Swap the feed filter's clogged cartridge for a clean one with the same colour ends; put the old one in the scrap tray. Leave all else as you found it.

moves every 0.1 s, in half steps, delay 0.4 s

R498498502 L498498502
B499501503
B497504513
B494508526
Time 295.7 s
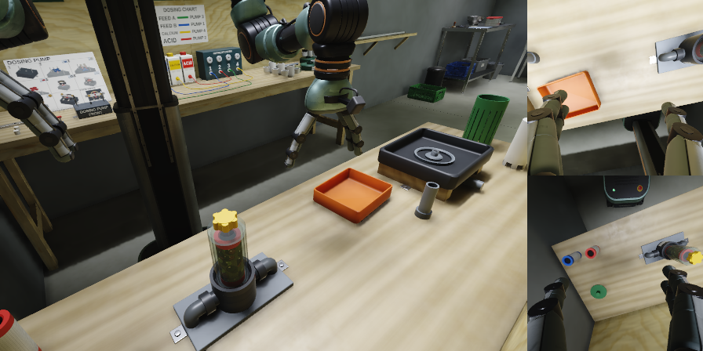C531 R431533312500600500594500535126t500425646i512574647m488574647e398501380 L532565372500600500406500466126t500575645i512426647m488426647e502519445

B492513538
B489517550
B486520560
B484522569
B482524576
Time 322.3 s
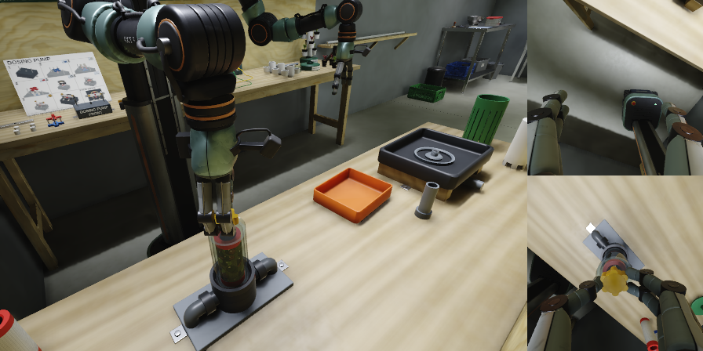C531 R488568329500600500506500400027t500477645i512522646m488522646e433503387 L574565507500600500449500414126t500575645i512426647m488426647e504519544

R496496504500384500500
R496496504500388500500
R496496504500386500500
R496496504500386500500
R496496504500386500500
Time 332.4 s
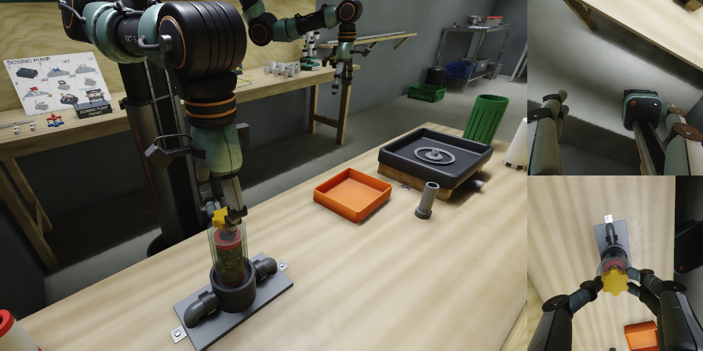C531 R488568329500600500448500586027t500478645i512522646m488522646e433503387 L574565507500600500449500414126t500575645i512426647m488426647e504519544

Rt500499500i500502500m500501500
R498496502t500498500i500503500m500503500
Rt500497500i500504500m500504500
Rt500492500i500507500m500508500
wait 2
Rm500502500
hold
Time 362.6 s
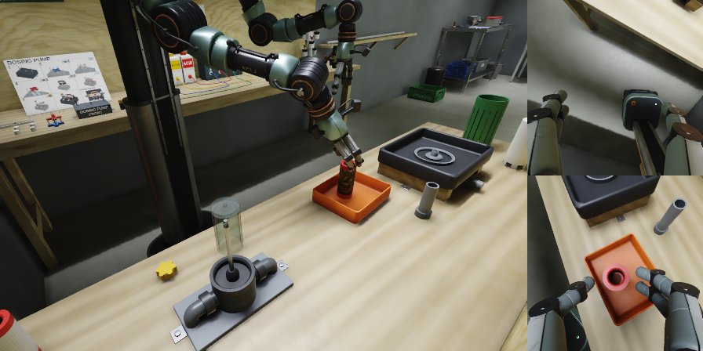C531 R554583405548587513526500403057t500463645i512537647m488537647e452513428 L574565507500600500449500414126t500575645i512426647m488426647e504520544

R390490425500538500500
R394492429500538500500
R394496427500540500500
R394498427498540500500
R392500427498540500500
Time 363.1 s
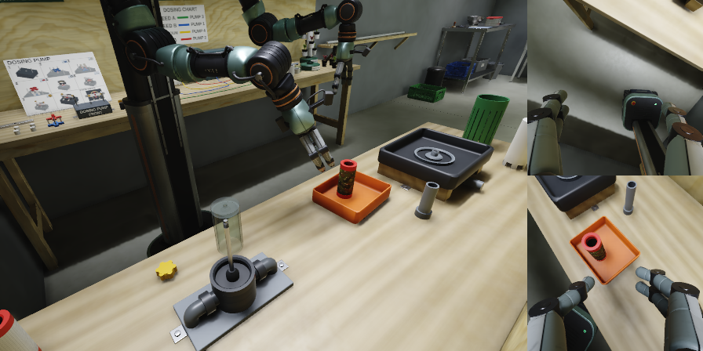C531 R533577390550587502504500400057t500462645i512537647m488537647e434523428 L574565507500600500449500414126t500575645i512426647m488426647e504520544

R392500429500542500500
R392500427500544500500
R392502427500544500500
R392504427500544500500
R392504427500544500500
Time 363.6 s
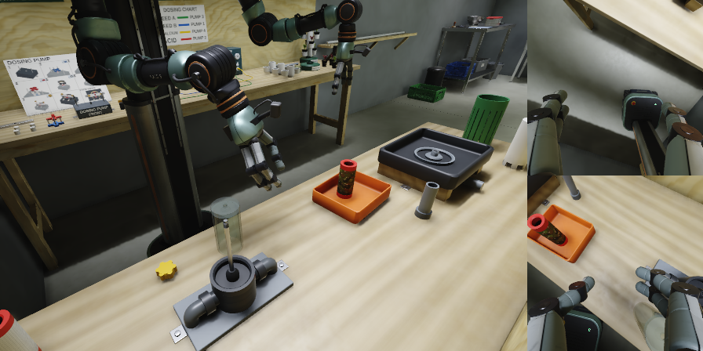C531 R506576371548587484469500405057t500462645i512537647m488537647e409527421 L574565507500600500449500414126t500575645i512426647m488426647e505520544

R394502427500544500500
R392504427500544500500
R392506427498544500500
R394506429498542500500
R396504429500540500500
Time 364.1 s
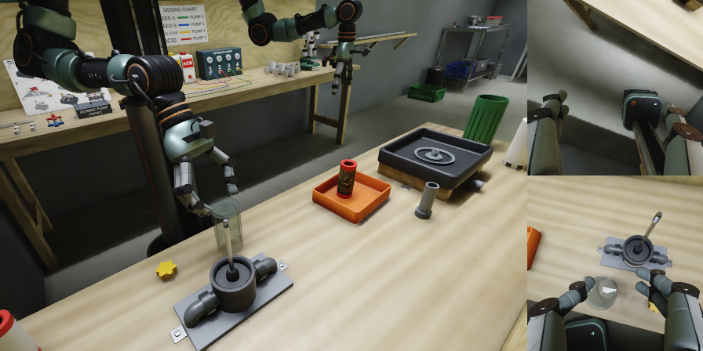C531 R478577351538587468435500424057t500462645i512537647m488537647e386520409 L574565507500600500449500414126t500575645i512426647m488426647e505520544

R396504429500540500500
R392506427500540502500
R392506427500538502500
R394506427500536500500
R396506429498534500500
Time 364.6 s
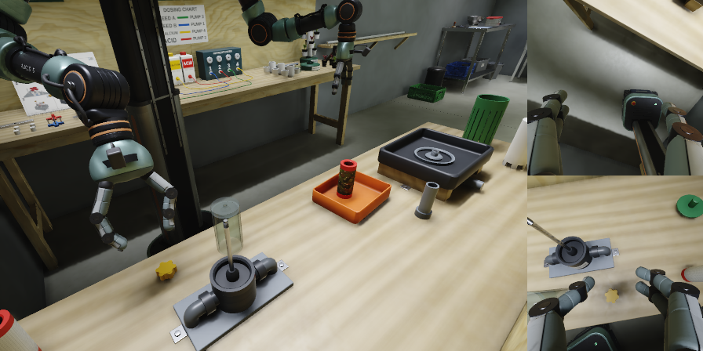C531 R448579330523587455410501456057t500462645i512537647m488537647e368504394 L574565507500600500449500414126t500575645i512426647m488426647e505520544

R404506436498530500500
R419502446500524500500
R441500461500516500500
R465500479498508502500
R484500492498504502500
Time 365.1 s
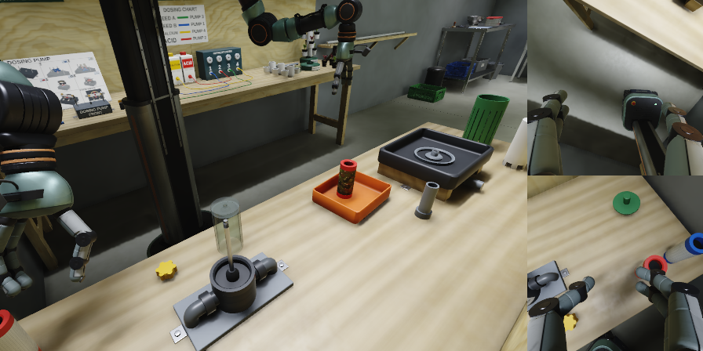C531 R423581312508587451401500484057t500462645i512537647m488537647e365495388 L574565507500600500449500414126t500575645i512426647m488426647e505520544

hold
hold
R500496504500500500500
hold
hold
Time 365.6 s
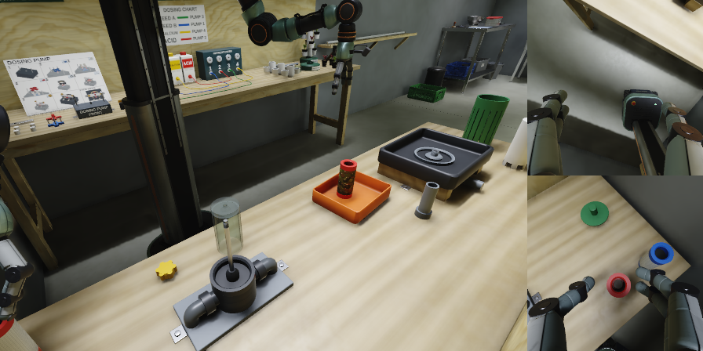C531 R410582303501586450400500497057t500462645i512537647m488537647e365492386 L574565507500600500449500414126t500575645i512426647m488426647e505520544

hold
R494512508
R490528514
R492542512
R496548506
R500544504
R502534504
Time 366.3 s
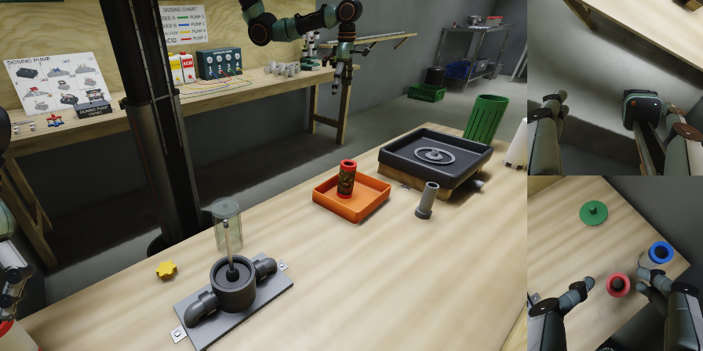C531 R409584303501587450400500497057t500462645i512537647m488537647e365492386 L574565507500600500449500414126t500575645i512426647m488426647e505520544

R500516502
R498504502
hold
hold
hold
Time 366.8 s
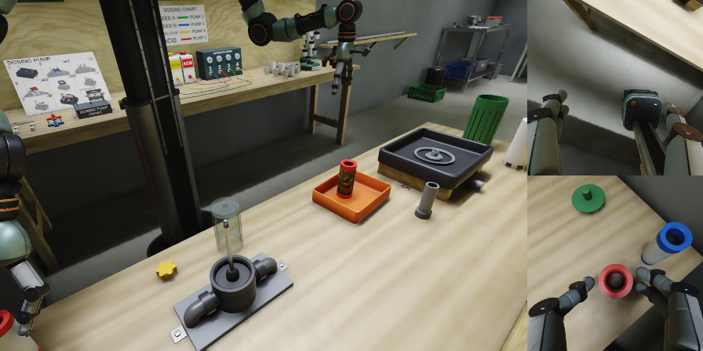C531 R409595304501587450400500497057t500462645i512537647m488537647e371502391 L574565507500600500449500414126t500575645i512426647m488426647e505520544

hold
Rt500505500i500495500m500495500
hold
Rt500505500i500495500m500495500
Rt500505500i500495500m500495500
Rt500505500i500495500m500495500
Rt500505500i500495500m500495500
Rt500505500i500495500m500495500
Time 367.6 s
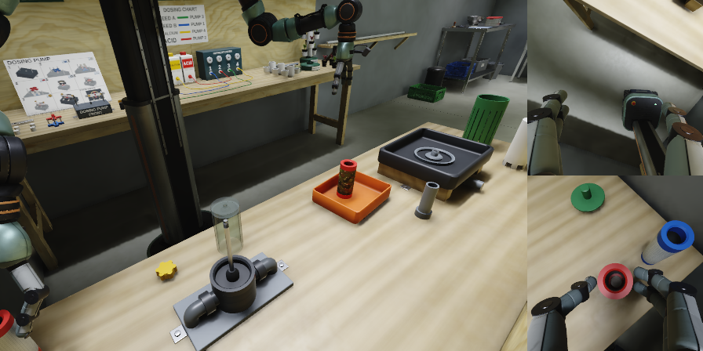C531 R409595304501587450400500497049t500467645i512532647m488533647e371503391 L574565507500600500449500414126t500575645i512426647m488426647e505520544

Rt500505500i500495500m500495500
Rt500505500i500495500m500495500
Rt500503499i500497499m500497499
Rt500510497i500493498m500493498
Rt500516494i500488496m500488496
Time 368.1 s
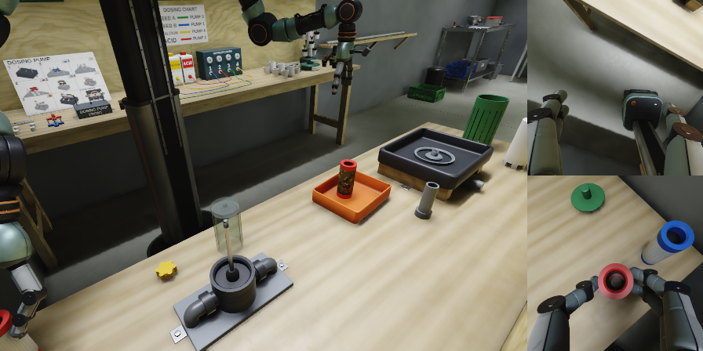C531 R409595304501587450400500497036t500473646i512526647m488526647e371502391 L574565507500600500449500414126t500575645i512426647m488426647e505520544

R500486502t500518494i500487496m500487496
R502464502500498500500t500518494i500486496m500486496
R516438508500492500500
R540418517500484500500
R569408526500478500500
R587410532500474500500
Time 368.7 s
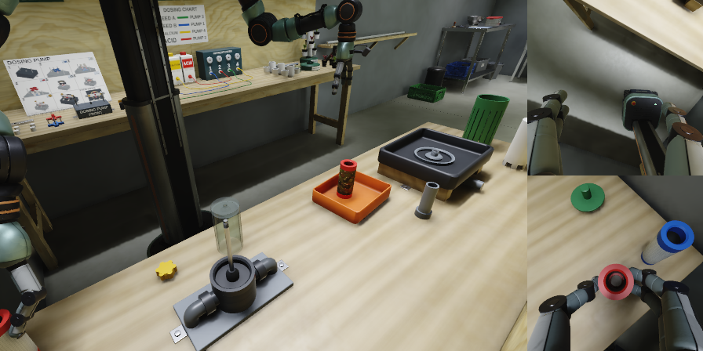C531 R409594304501587450400500497033t500475645i512525646m488525646e369500390 L574565507500600500449500414126t500575645i512426647m488426647e505520544

R599416534502470500500
R603420533502468500500
R605424535500466500500
R605428537500466498500
R609430537500464498500
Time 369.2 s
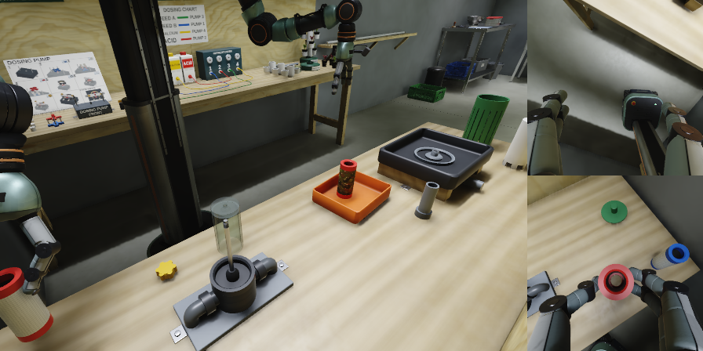C531 R422575309509586450402500483033t500475645i512525646m488525646e363488384 L574565507500600500449500414126t500575645i512426647m488426647e505520544

R609436537500466500500
R613440539500466500500
R617442539500468500500
R615452539500470498500
R611464537500474498500
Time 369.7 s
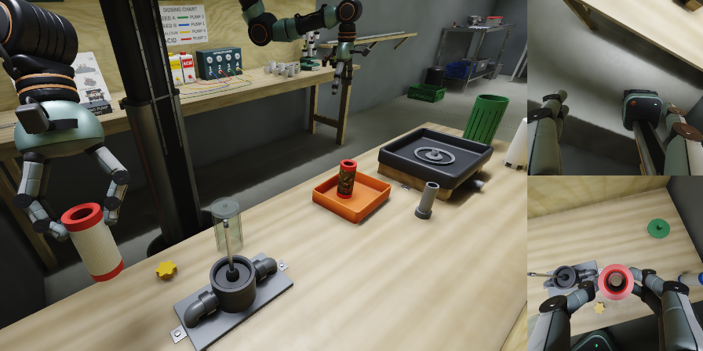C531 R452555318524587456413500452033t500475645i512525646m488525646e370490381 L574565507500600500449500414126t500575645i512426647m488426647e505520544

R587486530500480500500
R557506521500486500500
R524516511
R506510506
hold
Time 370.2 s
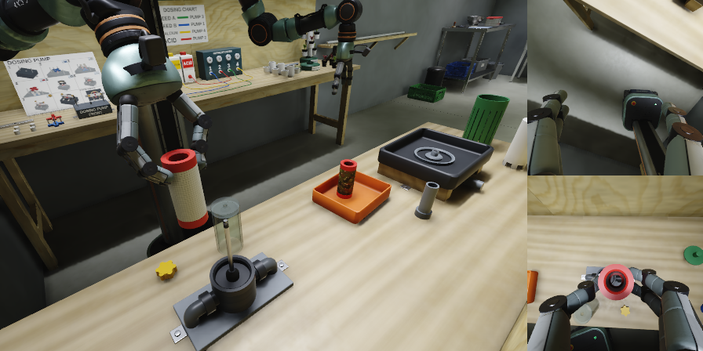C531 R479544327534587464427500432033t500475645i512525646m488525646e389505385 L574565507500600500449500414126t500575645i512426647m488426647e505520544

hold
hold
R500512502500500504500
R500530502502500506500
R500554504
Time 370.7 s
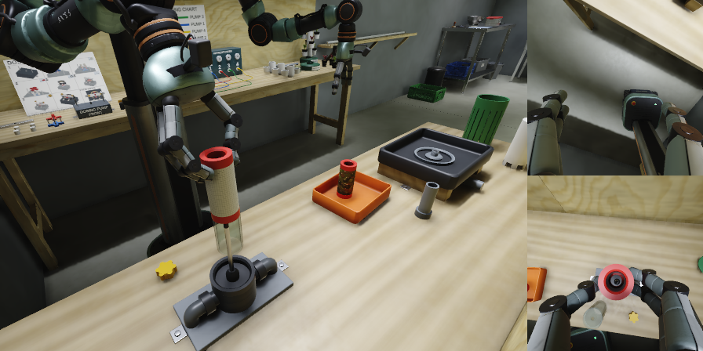C531 R487546330536587466431500427033t500475645i512525646m488525646e398511389 L574565507500600500449500414126t500575645i512426647m488426647e504520544

R500572502
R498588504
R496594502500500500500
R496584502
R498566502
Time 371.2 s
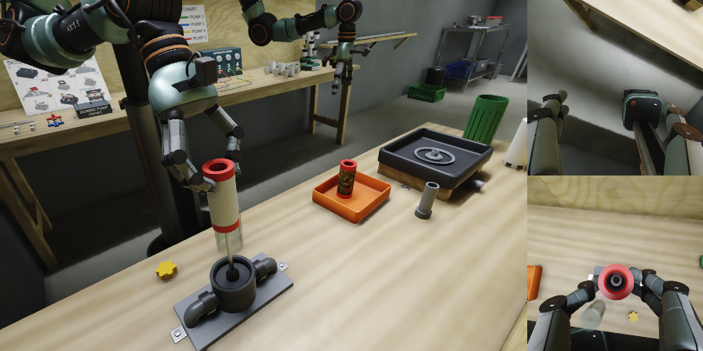C531 R488554330534588467431499427033t500475645i512525646m488525646e401514393 L574565507500600500449500414126t500575645i512426647m488426647e505520544

R500548502
R498536502
R498526502
R498520502
hold
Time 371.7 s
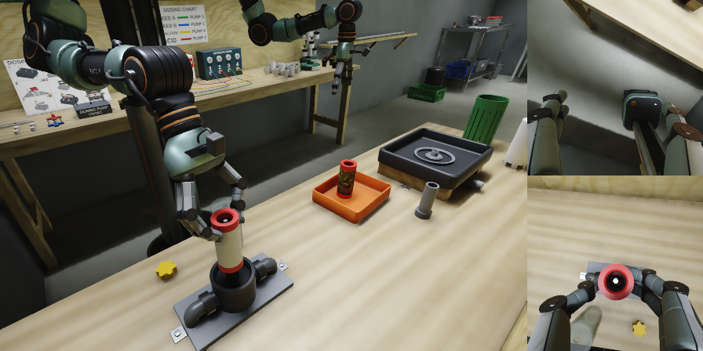C531 R487574330534588467431500427033t500475645i512525646m488525646e404517398 L574565507500600500449500414126t500575645i512426647m488426647e504520544

hold
hold
R498498502
Rt500513496i500489497m500489497
Rt500504499i500496499m500496499
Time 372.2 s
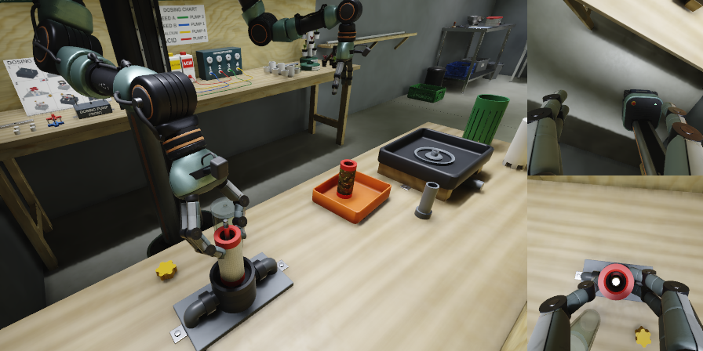C531 R487581330534588467431499427033t500475645i512525646m488525646e406518400 L574565507500600500449500414126t500575645i512426647m488426647e504520544

Rt500499500i500501500m500501500
Rt500498500i500502500m500502500
Rt500497500i500503500m500504500
Rt500496500i500504500m500504500
Rt500488500i500512500m500512500
Rt500484500i500516500m500515500
Rm500513500
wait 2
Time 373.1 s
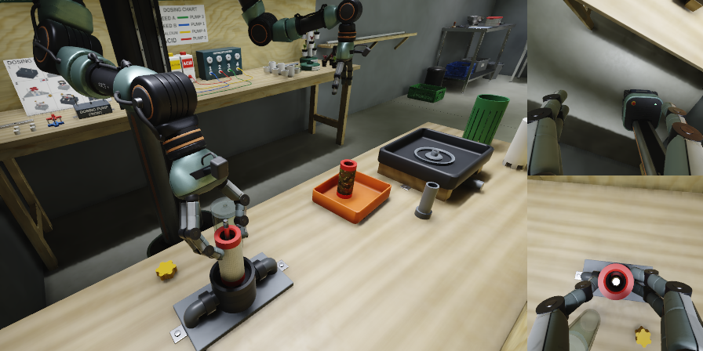C531 R487581330534588467431499427045t500468645i512531647m488531647e406518400 L574565507500600500449500414126t500575645i512426647m488426647e504520544

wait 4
R498496502
R498492502
R498478500
R498462502
R498438506
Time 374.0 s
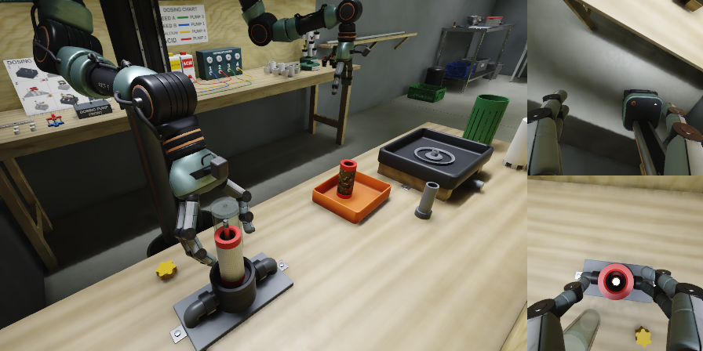C531 R487581330534588467431499427071t500455645i512544647m488543647e406518400 L574565507500600500449500414126t500575645i512426647m488426647e504520544

R496424514
R493440538
R488470568498500498500
R482510592
R481534605498498496500
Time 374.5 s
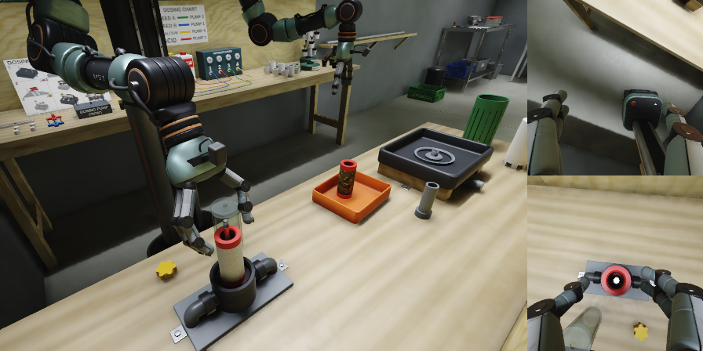C531 R487572331534588467431499427071t500455645i512544647m488543647e403517397 L574565507500600500449500414126t500575645i512426647m488426647e504520544

R482546596
R484548584500500498500
R488536562500500498500
R493524540
R496512518
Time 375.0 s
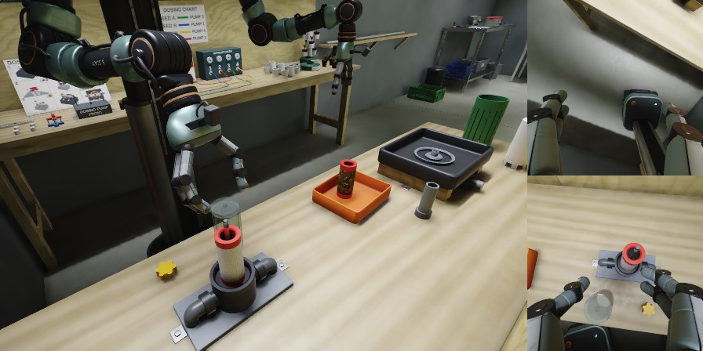C531 R484571350536587466432499427071t500455645i512544647m488544647e392523411 L574565507500600500449500414126t500575645i512426647m488426647e505520544

hold
hold
hold
hold
R498498502
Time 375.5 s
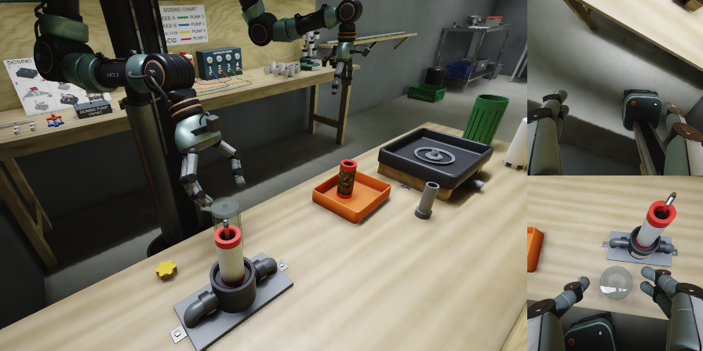C531 R482578362537587466432500427071t500455645i512544647m488544647e390525420 L574565507500600500449500414126t500575645i512426647m488426647e505520544

R498500502
R498514502
R498530500
R498544500
R498552500
R496548502
R496536502
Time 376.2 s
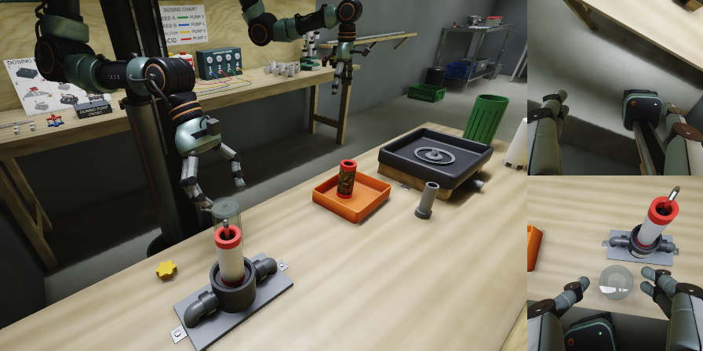C531 R482580362536587466432500427071t500455645i512544647m488544647e390525420 L574565507500600500449500414126t500575645i512426647m488426647e505520544

R498518502
hold
hold
hold
hold
